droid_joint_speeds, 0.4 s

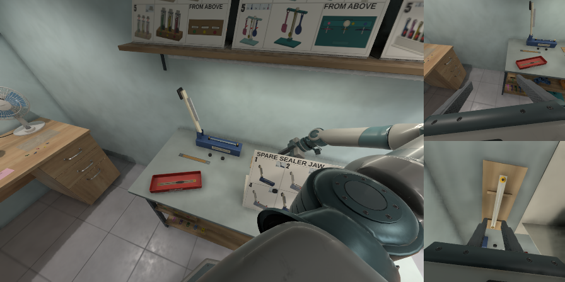R joints 85 107 -124 94 129 -36 -77, 332 -671 72, 42 29 -86, -57 82 0, 40. L joints 5 63 17 124 -91 74 -6, 536 384 343, 57 -52 -64, -62 -78 9, 128. Torso joints 801. Base. Head -36 43. Camera 120 -50 731, 59 -43 -68, -59 -81 0

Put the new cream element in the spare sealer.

[0.00, 0.00, -0.01, 0.00, 0.01, 0.00, -0.01, 0.69, 0.00, 0.00, 0.00, 0.00, 0.00, 0.00, 0.00, 0.00, 0.000, 0.000, 0.000, 0.000, 0.00, 0.00]
